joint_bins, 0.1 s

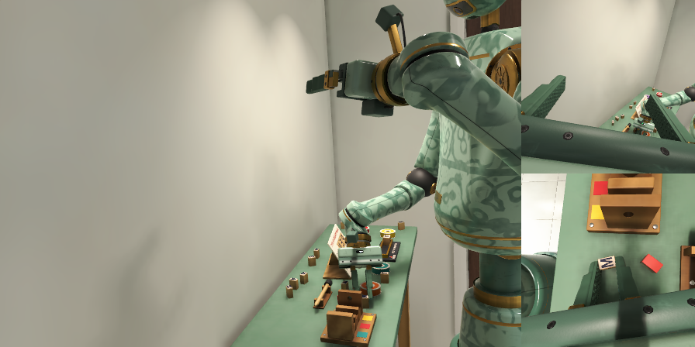R joints 16 12 -47 85 67 -77 -33, 335 17 30, -2 55 -84, 100 4 0, 21. L joints -2 55 42 112 -74 89 -82, 362 366 549, 48 -88 -7, -87 -45 -20, 110. Torso joints 485. Base. Camera 385 1116 553, 17 -97 -17, -98 -15 -9

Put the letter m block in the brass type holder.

128 130 128 134 129 124 133 0 128 128 128 128 128 128 128 255 128 128 128 128
